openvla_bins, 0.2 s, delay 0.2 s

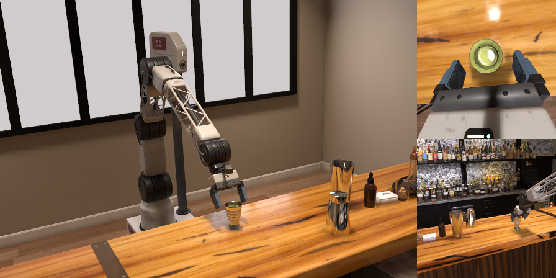R 80 222 1528, 30 91 -28, -89 16 -42, 94. Camera 719, -5 -96 -27

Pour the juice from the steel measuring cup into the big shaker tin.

131 136 125 128 128 128 255
